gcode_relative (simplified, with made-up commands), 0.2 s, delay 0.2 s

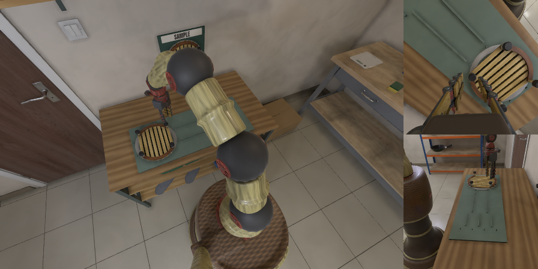R 670 112 137, 2 0 -100, -70 72 -1, 40. Camera 41 166 938, 46 -21 -86, -41 -91 0

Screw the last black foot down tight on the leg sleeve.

G91 G1 X-7.1 Y-12.5 Z17.6 A0.5 B0.1 C4.6 S59.7
